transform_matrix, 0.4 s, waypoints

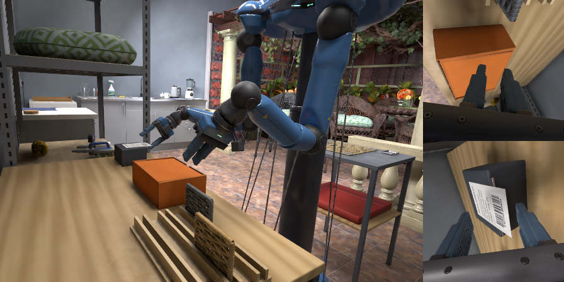R 492 -385 94, 83 5 -56, -56 -4 -83, 64. L 523 142 153, 40 -48 -78, 90 6 43, 24. Base. Camera 837 770 346, -50 -84 -20, -86 50 5
right matrix: 0.064 -0.557 0.828 0.492 -0.998 -0.036 0.053 -0.385 0.000 -0.830 -0.558 0.094; gripper: 0.064
left matrix: 0.153 0.903 0.402 0.523 0.877 0.063 -0.476 0.142 -0.455 0.425 -0.782 0.153; gripper: 0.024
base: 0.000 0.000 0.000

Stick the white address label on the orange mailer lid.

right matrix: 0.064 -0.557 0.828 0.492 -0.998 -0.035 0.053 -0.385 0.000 -0.830 -0.558 0.093; gripper: 0.024
